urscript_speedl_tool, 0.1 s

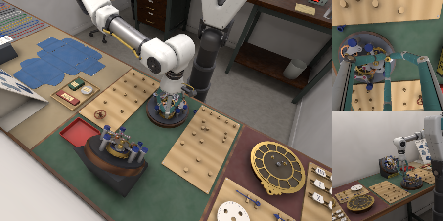R 51 600 451, -3 100 -1, -92 -3 -40, 14, tips 0 -12 198, 12 7 199, -12 7 199. Camera 1547, 6 79 61, 100 -8 0

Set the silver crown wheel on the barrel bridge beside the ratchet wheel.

speedl(in_tool([0.001, 0.000, 0.015, 0.00, 0.00, 0.00]), a=5)
rq_move(255)
set_thumb([0.000, 0.000, 0.000])
set_index([0.000, 0.000, 0.000])
set_middle([0.000, 0.000, 0.000])
